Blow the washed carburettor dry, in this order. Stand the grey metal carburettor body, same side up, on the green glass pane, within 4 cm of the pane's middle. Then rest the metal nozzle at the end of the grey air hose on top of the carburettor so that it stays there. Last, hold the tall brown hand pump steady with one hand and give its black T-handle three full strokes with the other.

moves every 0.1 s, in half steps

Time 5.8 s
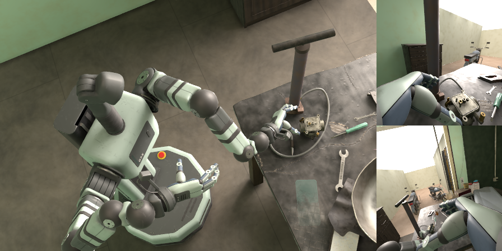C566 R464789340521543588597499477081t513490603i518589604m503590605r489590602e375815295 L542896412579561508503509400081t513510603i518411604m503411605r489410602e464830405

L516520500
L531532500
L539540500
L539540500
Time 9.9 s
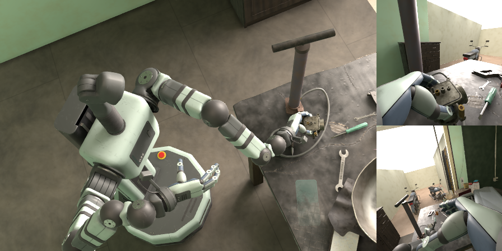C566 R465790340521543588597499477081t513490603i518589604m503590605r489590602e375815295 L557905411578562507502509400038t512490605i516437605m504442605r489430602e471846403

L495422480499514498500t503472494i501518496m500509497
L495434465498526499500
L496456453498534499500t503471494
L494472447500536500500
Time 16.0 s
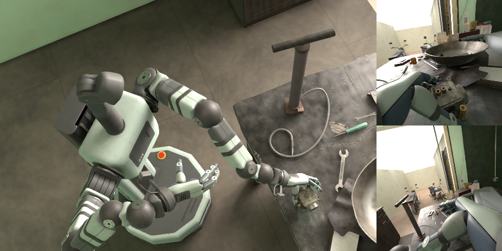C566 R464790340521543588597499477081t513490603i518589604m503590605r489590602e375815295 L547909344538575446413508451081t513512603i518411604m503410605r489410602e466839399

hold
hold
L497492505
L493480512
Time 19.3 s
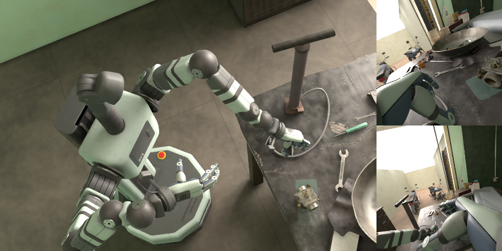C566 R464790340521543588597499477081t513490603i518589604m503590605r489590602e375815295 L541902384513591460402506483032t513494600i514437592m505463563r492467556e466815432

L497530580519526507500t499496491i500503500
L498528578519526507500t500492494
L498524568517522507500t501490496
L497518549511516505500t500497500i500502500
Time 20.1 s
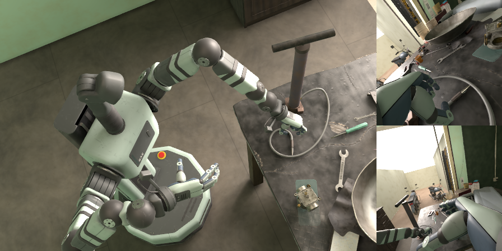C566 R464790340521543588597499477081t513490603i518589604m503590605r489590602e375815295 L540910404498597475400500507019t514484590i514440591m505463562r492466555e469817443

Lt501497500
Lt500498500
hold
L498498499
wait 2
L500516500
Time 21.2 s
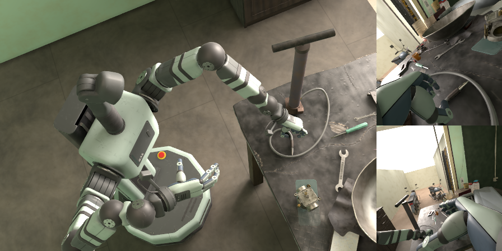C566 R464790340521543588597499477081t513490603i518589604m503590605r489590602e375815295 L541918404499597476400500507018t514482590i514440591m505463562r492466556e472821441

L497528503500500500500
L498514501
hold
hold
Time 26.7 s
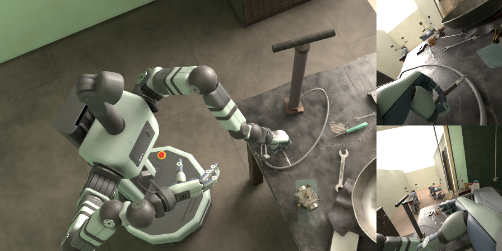C566 R464790340521543588597499477081t513490603i518589604m503590605r489590602e375815295 L529917391512597478411500454001t515472591i516455593m505463553r492464547e464819418

L472498474502464501500
L472500472500464500500
L472504474500466500500
L474508474500466500500
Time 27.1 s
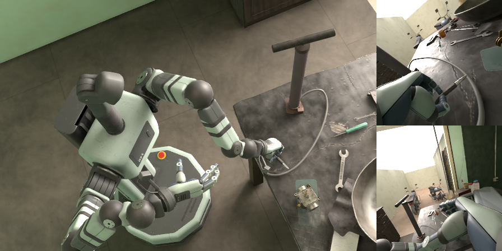C566 R464790340521543588597499477081t513490603i518589604m503590605r489590602e375815295 L523917385517597482427500432001t515472591i516455593m505463553r492464547e461822408

L482516483500474500500i502508496
L489524493500488500500
L496520499500496500500t500492496i501508495
Lt499494497i498505496
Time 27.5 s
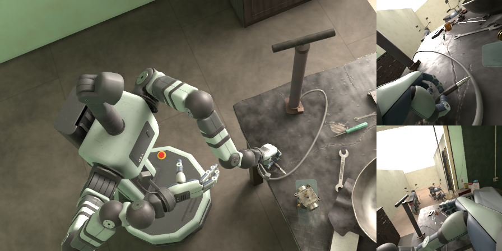C566 R464790340521543588597499477081t513490603i518589604m503590605r489590602e375815295 L520922382519597484436500423001t516472591i519456593m505463553r492464547e461827403

L499500504t499495498i498505497m500500501r500500501
hold
hold
Lm500500501r500501501
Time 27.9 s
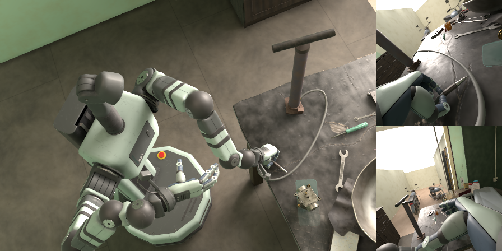C566 R464790340521543588597499477081t513490603i518589604m503590605r489590602e375815295 L520922382519597484436500423001t515472591i516455593m505463554r492464548e461827402

hold
Lm500500501
L499500504r500500501
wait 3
L499500502
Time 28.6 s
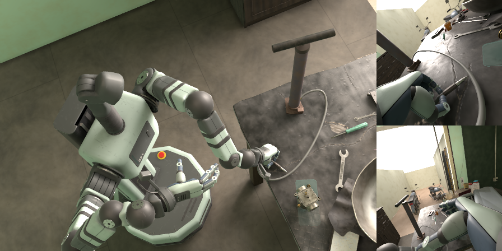C566 R464790340521543588597499477081t513490603i518589604m503590605r489590602e375815295 L520922382519597484436500423001t515472591i516455593m505463555r492465549e461828403

L499504502
L499506504
L499506504
L499504504
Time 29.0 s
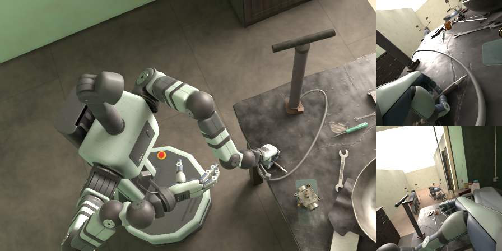C566 R464790340521543588597499477081t513490603i518589604m503590605r489590602e375815295 L520923382519597484436500423001t515472591i516455593m505463555r492465549e461828402

L499502502
L499498502
hold
hold
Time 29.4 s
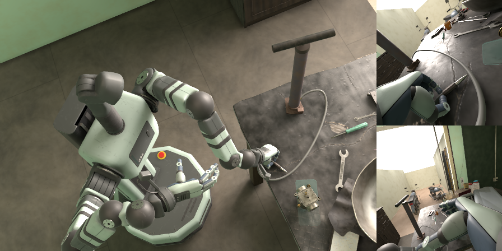C566 R464790340521543588597499477081t513490603i518589604m503590605r489590602e375815295 L520923382519597484436500423001t515472591i516455593m505463555r492465549e461828402

hold
hold
hold
Li501504497m500500501
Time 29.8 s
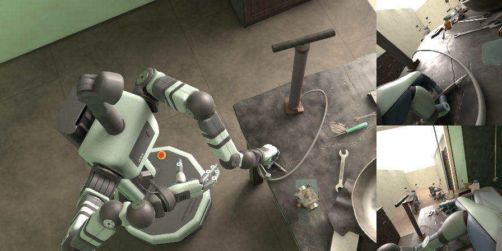C566 R464790340521543588597499477081t513490603i518589604m503590605r489590602e375815295 L520923382519597484436500423001t515472591i516455593m505463555r492465549e461828402

Lt500499498i500499498m500500502r500501502
Lt499504500i499492499m500502504r500501504
Lt500506501i499489499m500502504r500501505
Lt500506501i499489500m500501504r500501504
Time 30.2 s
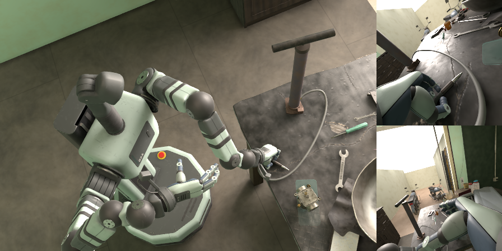C566 R464790340521543588597499477081t513490603i518589604m503590605r489590602e375815295 L520923382519597484436500423008t515476591i515447591m505465559r492466554e461828402

L497500503t500503500i499494500m500500502r500500503
Lm500499503
hold
L499492502
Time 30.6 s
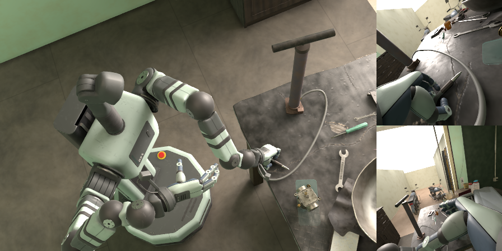C566 R464790340521543588597499477081t513490603i518589604m503590605r489590602e375815295 L520923382519597484436500423012t514478591i514443592m505464562r492466556e461828402

L499478502
L499462502
L499450504
L499448504
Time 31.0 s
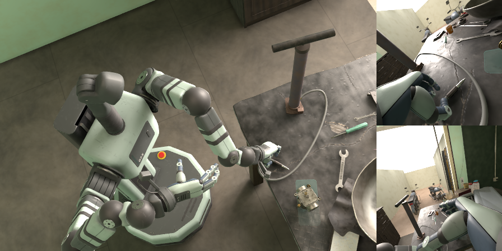C566 R464790340521543588597499477081t513490603i518589604m503590605r489590602e375815295 L520914382519597484436500423012t514478591i514443592m505464562r492466556e459824404

L499456502
L499470502
L499486502
hold
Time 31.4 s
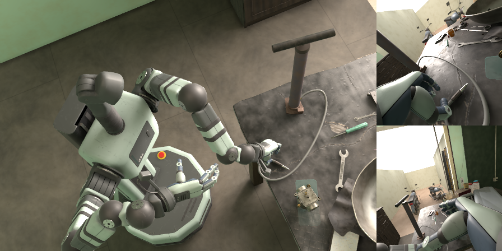C566 R464790340521543588597499477081t513490603i518589604m503590605r489590602e375815295 L520909382519597484436500423012t514478591i514443592m505464562r492466556e457820406

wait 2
Ri499500500m500489500r500496501
Ri497500500m500467492r500476499
Ri496500500m501452473r501449481
Ri496500500m502459461r502449459
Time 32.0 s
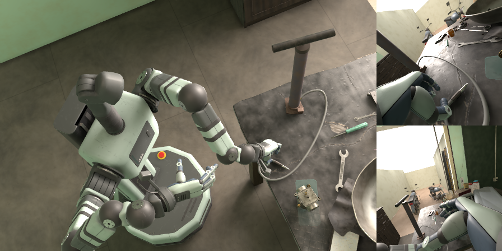C566 R464790340521543588597499477071t513490603i515589604m503558598r488564601e375815295 L520909382519597484436500423012t514478591i514443592m505464562r492466556e457820406

Rm502478465r503470458
Rr502492471
Rm500499493r500499488
Rm500500498r500500495
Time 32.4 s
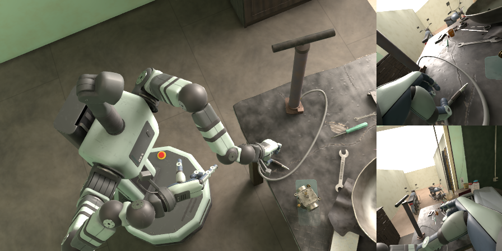C566 R464790340521543588597499477060t513489603i513588604m505536563r492534558e375815295 L520910382519597484436500423012t514478591i514443592m505464562r492466556e457820406

Li500500501
Lt500504505i500495507m500500507r500501502
Lt500514512i500483513m499495523r500502516
Lt501523513i501473511m498468539r498484539
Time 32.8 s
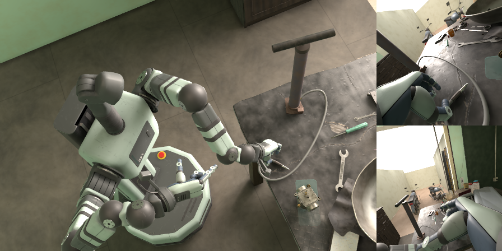C566 R464790340521543588597499477060t513489603i513588604m505537563r492534556e375815295 L520910382519597484436500423019t514482596i514437599m505464570r492468560e457820406

Lt500526508i503475505m498449535r497456544
Lt499521501i503485500m499452520r497444530
Lt498512499i503494499m500474505r500457509
Lm500489500r501480499
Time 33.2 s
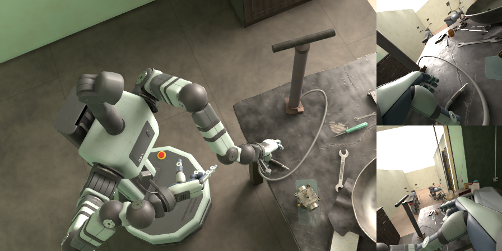C566 R464790340521543588597499477060t513489603i513588604m505537563r492534556e375815295 L520910382519597484436500423081t514509604i517411604m503414606r489418604e457820406

Lr501492498
hold
Lr500498500
R502504507498498499500t500503501i500497501 L497496510498502499500t500498501i500504502m500503500r500504500
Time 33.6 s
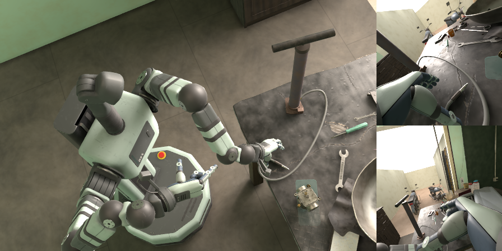C566 R464790340521543588597499477060t513489603i513588604m505537563r492534556e375815295 L520910382519597484436500423081t513511603i518411604m503410606r490410602e457820406

R509520513492496498500t500506501i500494501 L495492526495504497500i500505502m500501500
R520538520485492494500t500508500i500491496 L493484550488506493500t500493502i500507502m500502500
R530556527477486492500t500510495i500490491 L490476574482510491500t500498500i500501500
R535568532472484490500t500511490i500492489 L486472591478512488500t500497501
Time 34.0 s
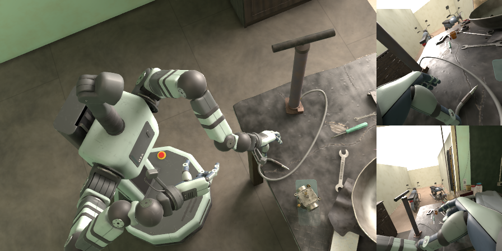C566 R468798343517551584598493484046t513498604i513576603m505537563r492534556e378816294 L519906391522594476432497426079t513506605i518417606m503412606r490415602e457813417

R538574535470482488500t500511487i500493488 L486470600475514487500t500501500m500502500
R539576533470482488500t500510490i500492493 L485468602473516486500i500499500
R539576533472482490500t500510494i500491496 L485468602473516484500
R533566530475484491500t501509498 L487472588478512488500
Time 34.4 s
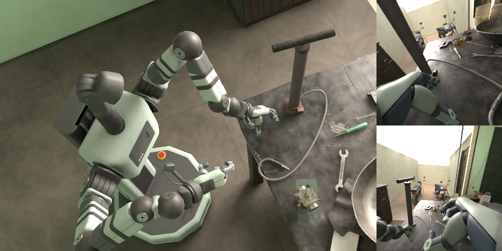C566 R476815349511568573599483500028t513511591i513566591m505537563r492534556e384817294 L517899413529585456424492436080t513507604i518414605m503414606r490415602e454804448

R520540520485492494500t500505499i501496499m500500499r500500499 L490482553488508493500
R506520508493496496500t500499500i500499500m500500499r500499500 L496490524493504496500
R501510498497498497500t500501500i500497500m499500500 L497492512497502497500
R502510499496498499500m500500501 L497492510499502498500
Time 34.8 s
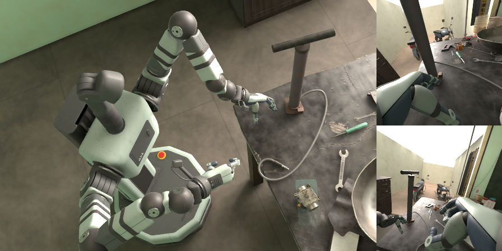C566 R480821352511573568598480506022t513515591i514563591m505537562r492533556e387817295 L516897421530581449421491439080t513507604i518415605m503414606r490415602e451805463

R503510503496498499500t500503500 L496494514497502497500
R502508507496498499500t500504499i501495499m501500500r500501499 L498494516
R502508509494498498500t500499500i500500501r500501500 L498494516496502499500
R502510507494498498500t500501500i500498500 L496494515494502498500
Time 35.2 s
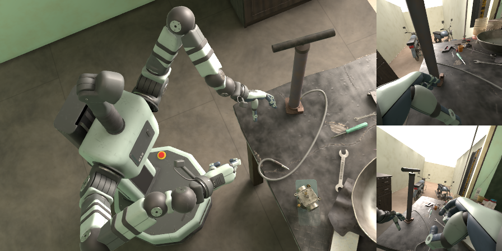C566 R481824353510575565597479509016t513519590i514558591m506537562r492534555e388817296 L516896424530579447420491441080t513507604i518415605m503414606r490415602e449806469

R503510505497496497500i499502501 L496494515495502497500
R503510503497496497500i500501500 L495494511497502497500e497516534
R503510503496498499500 L494502498498506499500e522556572
R503510503496498499500 L495498495496508499500e540612612
